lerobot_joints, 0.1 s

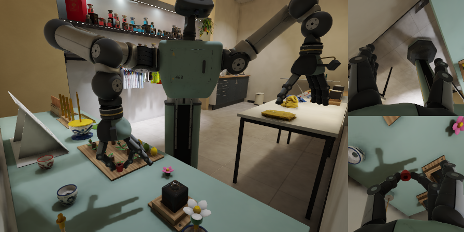R joints 109 49 -117 105 -72 11 43, 515 -273 128, -1 6 -100, -21 98 6, 17, tips 0 -19 145, 23 79 145, 0 16 146, -23 88 141. L joints -17 136 26 121 -65 37 -123, 433 331 305, 0 0 -100, 0 -100 0, 126, tips 0 76 145, 23 -74 147, 0 -74 147, -23 -74 147. Torso joints 663. Base. Camera 997 -157 412, -96 9 -27, 9 100 2
{"right_j1.pos": 109.1, "right_j2.pos": 48.9, "right_j3.pos": -116.9, "right_j4.pos": 105.2, "right_j5.pos": -72.1, "right_j6.pos": 11.1, "right_j7.pos": 43.1, "right_grip.pos": 14, "right_thumb_x.pos": 0.0, "right_thumb_y.pos": -19.2, "right_thumb_z.pos": 144.6, "right_index_x.pos": 23.0, "right_index_y.pos": 79.0, "right_index_z.pos": 144.5, "right_middle_x.pos": 0.0, "right_middle_y.pos": 15.7, "right_middle_z.pos": 146.2, "right_ring_x.pos": -23.0, "right_ring_y.pos": 87.7, "right_ring_z.pos": 140.8, "left_j1.pos": -16.8, "left_j2.pos": 135.8, "left_j3.pos": 25.5, "left_j4.pos": 121.4, "left_j5.pos": -65.1, "left_j6.pos": 36.7, "left_j7.pos": -122.7, "left_grip.pos": 100, "left_thumb_x.pos": 0.0, "left_thumb_y.pos": 75.7, "left_thumb_z.pos": 144.9, "left_index_x.pos": 23.0, "left_index_y.pos": -74.1, "left_index_z.pos": 146.5, "left_middle_x.pos": 0.0, "left_middle_y.pos": -74.1, "left_middle_z.pos": 146.5, "left_ring_x.pos": -23.0, "left_ring_y.pos": -74.1, "left_ring_z.pos": 146.5, "t1.pos": 663.2, "forward.pos": 0.0, "left.pos": 0.0, "turn_left.pos": 0.0}

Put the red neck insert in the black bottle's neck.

{"right_j1.pos": 108.0, "right_j2.pos": 40.3, "right_j3.pos": -114.7, "right_j4.pos": 102.1, "right_j5.pos": -70.9, "right_j6.pos": 12.9, "right_j7.pos": 48.6, "right_grip.pos": 2, "right_thumb_x.pos": 0.0, "right_thumb_y.pos": -1.7, "right_thumb_z.pos": 137.9, "right_index_x.pos": 23.0, "right_index_y.pos": 77.1, "right_index_z.pos": 145.5, "right_middle_x.pos": 0.0, "right_middle_y.pos": -8.8, "right_middle_z.pos": 134.3, "right_ring_x.pos": -23.0, "right_ring_y.pos": 87.3, "right_ring_z.pos": 141.0, "left_j1.pos": -16.9, "left_j2.pos": 135.7, "left_j3.pos": 25.5, "left_j4.pos": 121.5, "left_j5.pos": -65.0, "left_j6.pos": 36.6, "left_j7.pos": -122.6, "left_grip.pos": 100, "left_thumb_x.pos": 0.0, "left_thumb_y.pos": 75.7, "left_thumb_z.pos": 144.9, "left_index_x.pos": 23.0, "left_index_y.pos": -74.1, "left_index_z.pos": 146.5, "left_middle_x.pos": 0.0, "left_middle_y.pos": -74.1, "left_middle_z.pos": 146.5, "left_ring_x.pos": -23.0, "left_ring_y.pos": -74.1, "left_ring_z.pos": 146.5, "t1.pos": 664.0, "forward.pos": 0.0, "left.pos": 0.0, "turn_left.pos": 0.0}
